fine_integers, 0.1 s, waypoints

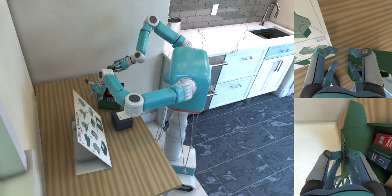R 540 -31 1046, 87 10 -49, -42 67 -61, 2, tips 0 -8 121, 7 0 122, 0 7 122, -9 0 123. L 587 231 986, 42 -15 -89, 73 -53 43, 40, tips 0 27 123, 26 0 123, 0 -27 123, -27 0 123. Base. Camera 161 1305 1870, 7 -78 -62, -99 -14 7
53962,-3113,104558,-9120,18957,-4009,171,0,-765,12124,735,0,12206,0,746,12206,-862,0,12285,58710,23099,98619,24461,12889,4445,3999,0,2687,12305,2634,0,12296,0,-2652,12331,-2726,0,12341,0,0,0

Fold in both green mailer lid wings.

54550,-3024,101572,-8145,16945,-4550,0,0,418,11405,-1251,0,10837,0,-1232,10846,1408,0,10782,58810,23009,98615,24449,13084,4392,4036,0,2701,12306,2650,0,12334,0,-2687,12341,-2550,0,12247,42,0,-1
